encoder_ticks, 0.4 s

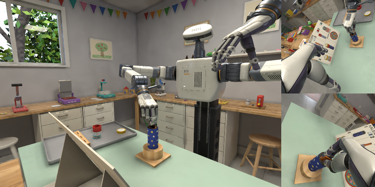R joints 96 32 -104 101 91 -35 4, 538 16 165, 3 10 -100, 41 90 10, 0, tips 14 39 124, 23 50 125, 6 50 125, -10 43 56, -22 41 51. L joints 89 66 -50 98 105 -92 -12, 498 322 403, 0 0 -100, -66 75 0, 96, tips 15 12 123, 21 -106 124, 4 -106 125, -13 -107 122, -28 -104 102. Torso joints 666. Base. Camera 1016 450 389, -68 -72 -14, -73 69 -2
3143,2407,859,3195,3084,1645,2098,0,14,39,124,23,50,125,6,50,125,-10,43,56,-22,41,51,3062,2803,1477,3160,3240,997,1913,96,15,12,123,21,-106,124,4,-106,125,-13,-107,122,-28,-104,102,666,0,0,2048

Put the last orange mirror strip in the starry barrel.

3139,2406,857,3193,3079,1649,2099,0,18,74,105,18,29,113,4,30,111,-10,43,56,-21,41,51,3061,2803,1477,3160,3240,997,1912,96,15,12,123,21,-106,124,4,-106,125,-13,-107,122,-28,-104,102,666,0,0,2048
